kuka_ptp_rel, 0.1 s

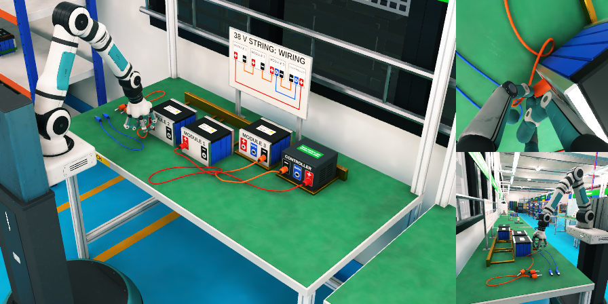R joints -9 20 128 -6 19 104, 515 68 50, 23 0 -97, 1 -100 0, 9, tips 0 -8 144, -18 8 92, 6 16 144, -9 9 143, -26 -8 108. Torso joints 632. Base. Camera -843 -1760 1394, 60 59 -54, 71 -71 1

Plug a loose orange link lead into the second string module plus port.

PTP_REL {A1 -0.21, A2 -0.57, A3 0.79, A4 -0.30, A5 0.15, A6 0.37}
GRIP(0.0)
